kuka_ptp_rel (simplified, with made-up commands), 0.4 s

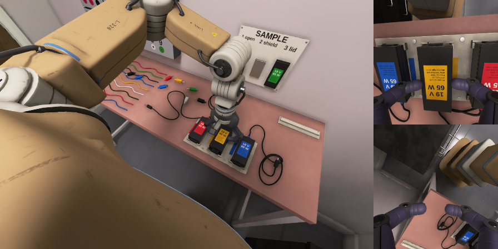R joints 135 36 -112 132 -70 30 55, 290 -235 206, 0 0 -100, -64 77 0, 27, tips 0 -22 130, 0 21 130. L joints 100 21 -112 105 -62 3 93, 374 144 42, 3 -13 -99, -18 98 -13, 43, tips 0 31 130, 0 -28 131. Torso joints 601. Base. Head 42 54. Camera 71 49 524, 43 39 -81, 67 -74 0

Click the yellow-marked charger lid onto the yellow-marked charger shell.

R: GRIP(26.8)
L: PTP_REL {A1 -0.60, A2 0.27, A3 -0.19, A4 -0.01, A5 0.51, A6 -0.71, A7 -0.38}
L: GRIP(27.9)
L: SET_index({index_x 0.0, index_y 0.6, index_z -1.0})
